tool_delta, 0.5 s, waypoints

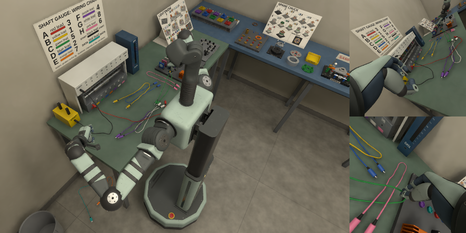R 61 1171 1328, -7 99 -9, -77 1 64, 0, tips 13 35 105, 14 47 106, 5 37 57, -8 34 51. L -328 1005 642, 18 91 37, 21 33 -92, 14, tips 14 -21 90, 14 -58 92, 5 -37 62, -8 -34 56. Base. Camera 2106, 7 79 62, 100 -8 0

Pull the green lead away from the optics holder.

R512499408500503499501t500509497i501487496m500501496r500501498 L500500500500500500499t500500500i500500500m500500500r500500500 B500500500
